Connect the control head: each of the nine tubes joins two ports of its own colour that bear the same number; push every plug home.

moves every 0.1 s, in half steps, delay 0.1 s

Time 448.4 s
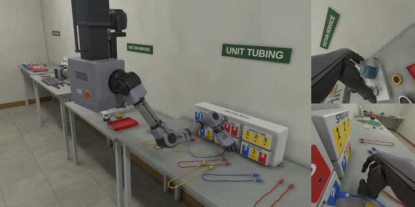C518 R613667554537590522535509407009t515529609i522563609m505543574r489540566l473538560e516636527 L415605731482594530441514421096t515512623i526395624m505394625r484394622l460398603e332578672

R424508466499488502500
R412508463499486502500
R407506462499484502500
R406506461499482502500
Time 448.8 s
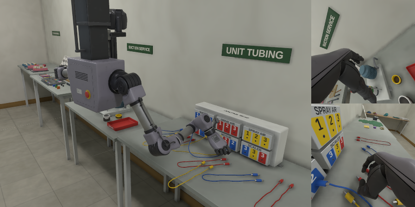C518 R597668548535590525543508410009t515529609i522563609m505543574r489540566l473538560e507639513 L416605731482594530441514421096t515512623i526395624m505394625r484394622l460398603e332578672

R407508459499482502500
R407508462499484502500
R406510461499484502500
R411514464501484503500
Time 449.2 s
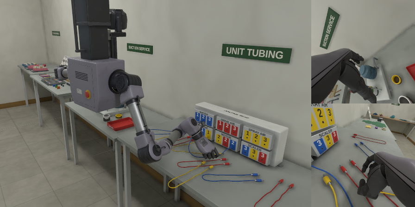C518 R578669540532591528553507416009t515529609i522563609m505543574r489540566l473538560e495636491 L416605731482594530441514421096t515512623i526395624m505394625r484394622l460398603e332578672

R440526474501490503500
R472536488501494503500
R493528500
R497514501
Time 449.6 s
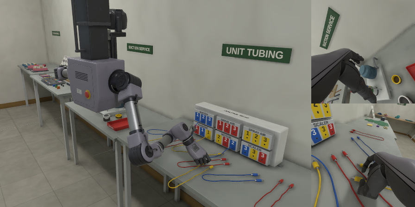C518 R567675536528591530559508419009t515529609i522563609m505543574r489540566l473538560e486631479 L415605731482594530441514421096t515512623i526395624m505394625r484394622l460398603e332578672

hold
hold
hold
R499510509498500499500
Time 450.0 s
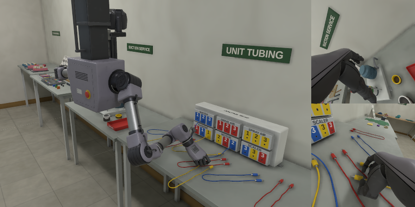C518 R567676535528591530559508419009t515529609i522563609m505543574r489540566l473538560e485632479 L415605731482594530441514421096t515512623i526395624m505394625r484394622l460398603e332578672

R498520513
R501526510
R508524498
R508516491
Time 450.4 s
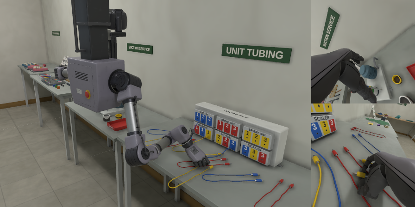C518 R567680537528591529559508419009t515529609i522563609m505543574r489540566l473538560e482636484 L415605731482594530441514421096t515512623i526395624m505394625r484394622l460398603e332578672

hold
hold
Rt500502501i500499501
Rt500505501i500496501
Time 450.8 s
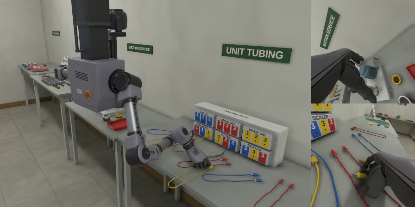C518 R568681537529591529559507419008t516530608i522563609m505543574r489540566l473538560e482635484 L416605731482594530441514421096t515512623i526395624m505394625r484394622l460398603e332578672

hold
Ri500495500
Rt499499500i499495500
Rt500501499i500496498m500500499l500500499
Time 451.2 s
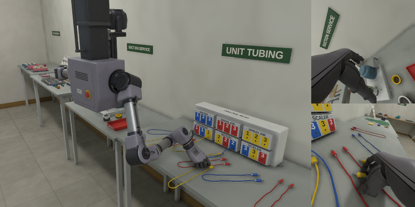C518 R568681536529591529559507419002t516534608i522559610m505543574r489540566l473538560e482635484 L416605731482594530441514421096t515512623i526395624m505394625r484394622l460398603e332578672

Rt500506497i499492496m500500497r500500497l500500497
R497506501t501511496i499489494
Ri499490495m500500497r500500497
Rm500500497r500500497l500500498
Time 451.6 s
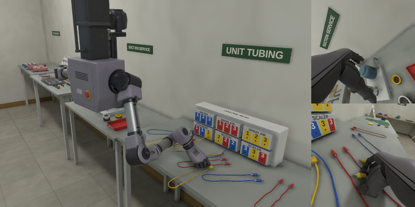C518 R568681536529591529559507419001t515534607i522557609m505544572r489540563l473538557e482635484 L416605731482594530441514421096t515512623i526395624m505394625r484394622l460398603e332578672

Rm500500497l500500498
Rm500500497r500500497l500500498
Rm500500497r500501497l500500498
R497500498
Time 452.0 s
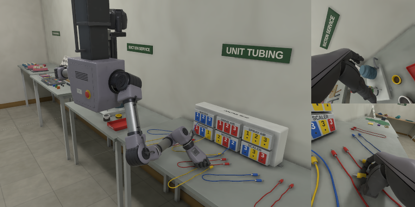C518 R568681536529591529559507419001t515535607i522557609m505544568r489540560l473538555e482635484 L416605731482594530441514421096t515512623i526395624m505394625r484394622l460398603e332578672

R494482491i499490495m500500497r500501497l500501498
R498462484
R535460487501504498500t502507497i499493496m500500497r500501498l500501498
R577476494501506498500t502504498i500496498m500501498l500501498
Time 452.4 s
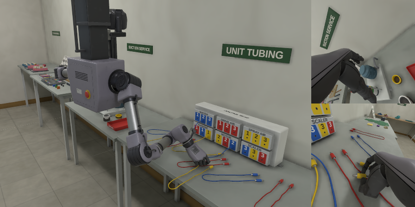C518 R568676534529591529559507419000t514535608i522556609m505544565r488541557l473539553e484632480 L415605731482594530441514421096t515512623i526395624m505394625r484394622l460398603e332578672

R602488503501508498500r500502499
R604492503501508498500t502506498i500494497l500501499
R600494502504510498500t502507497
R603494501502510497500t502509497i499492496
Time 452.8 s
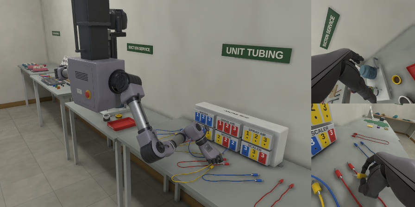C518 R588674534531591529554508416002t514534608i522557609m505545563r488543555l472540551e499629483 L415605731482594530441514421096t515512623i526395624m505394625r484394622l460398603e332578672

R603494501502510497500t502510496i499491495
R602496503501508498500i499490495
R602496503501508498500t502511495i499490494
R603496504501508496500t503511495
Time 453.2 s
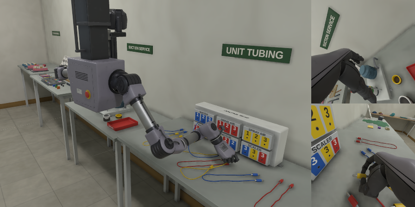C518 R609672534534590528549509413001t514535608i522556609m505545563r488543555l472540551e510631495 L415605731482594530441514421096t515512623i526395624m505394625r484394622l460398603e332578672

R599498506501508496500
R590502510499508497500
R573510517499506497500
R551516525
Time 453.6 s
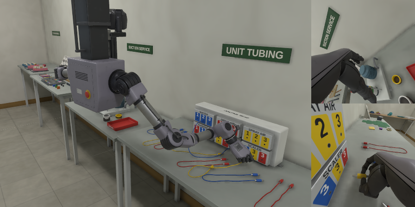C518 R629672535537589527544509410001t513535608i522556609m505545563r488543555l472540551e522630513 L415605731482594530441514421096t515512623i526395624m505394625r484394622l460398603e332578672

R524514521
R507508512500500500500
Rt503509496i499492496
Rt503505498i500495498
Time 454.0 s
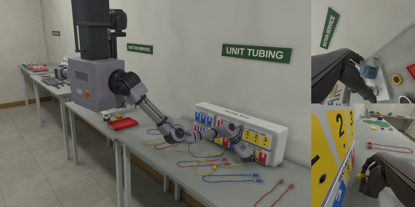C518 R634674539537589527543509410001t513535608i522556609m505545563r488543555l472540551e526628524 L415605731482594530441514421096t515512623i526395624m505394625r484394622l460398603e332578672

Rt503504498i500496498
hold
Rt502505498
hold
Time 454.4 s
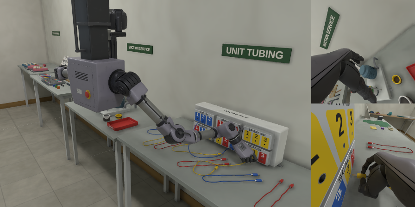C518 R634674539537589527543509410002t515534608i522557610m505545563r488543555l472540551e526628524 L415605731482594530441514421096t515512623i526395624m505394625r484394622l460398603e332578672

hold
hold
hold
hold
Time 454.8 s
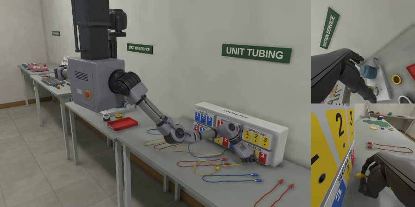C518 R634674539537589527543509410002t515534608i522557610m505545563r488543555l472540551e526628524 L415605731482594530441514421096t515512623i526395624m505394625r484394622l460398603e332578672

hold
R505498503500502500500
R510496507500504500500
R512496511
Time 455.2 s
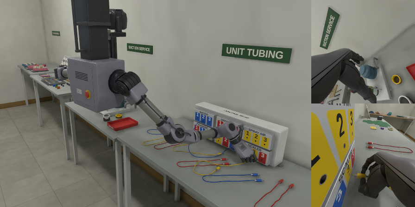C518 R634674539538589527542509410002t515534608i522557610m505545563r488543555l472540551e526628524 L415605731482594530441514421096t515512623i526395624m505394625r484394622l460398603e332578672

R511500509
R506500506
R503500502
hold
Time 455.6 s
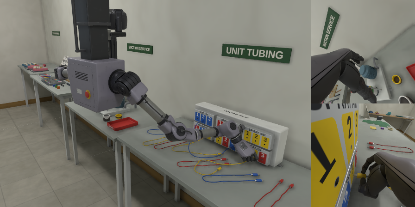C518 R636674540538589526541509409002t515534608i522557609m505545563r488543555l472540551e528627528 L415605731482594530441514421096t515512623i526395624m505394625r484394622l460398603e332578672

R503500502
hold
Rt502506498
Rt502507497i500494497
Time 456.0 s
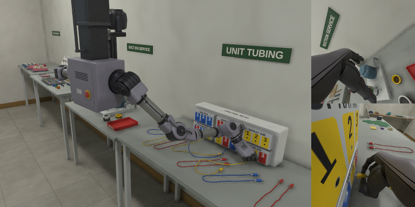C518 R636674541538589526541509409002t514534608i522557609m505545563r488543555l472540551e528626528 L415605731482594530441514421096t515512623i526395624m505394625r484394622l460398603e332578672

Rt502508497i499493496
Rt502509496i499492495
Rt502510496i499491495
Rt503511495i499490494
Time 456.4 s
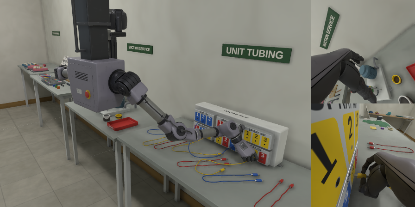C518 R636674541538589526542509409001t514535608i522556609m505545563r488543555l472540551e528626528 L415605731482594530441514421096t515512623i526395624m505394625r484394622l460398603e332578672

Ri499490495
hold
hold
hold
